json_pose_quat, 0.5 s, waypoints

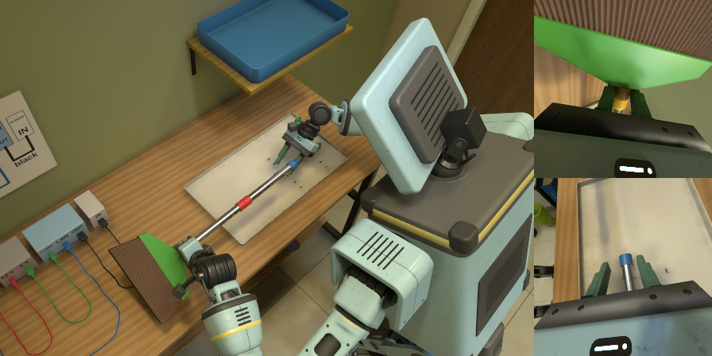R 549 -30 60, -1 70 -71, 100 1 0, 47. L 486 447 168, 74 -3 -67, 67 -1 74, 26. Base. Camera -15 726 1285, 38 -45 -81, -71 -71 6
{"right": {"position": [0.549, -0.030, 0.060], "rotation": [0.270, -0.652, -0.656, -0.266], "gripper": 0.047}, "left": {"position": [0.486, 0.447, 0.168], "rotation": [0.295, 0.653, 0.640, 0.278], "gripper": 0.026}, "base": [0.000, 0.000, 0.000]}

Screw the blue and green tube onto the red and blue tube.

{"right": {"position": [0.549, -0.030, 0.059], "rotation": [0.270, -0.652, -0.656, -0.267]}, "left": {"position": [0.486, 0.457, 0.169], "rotation": [0.295, 0.652, 0.642, 0.276], "gripper": 0.000}, "base": [0.000, -0.001, 0.001]}
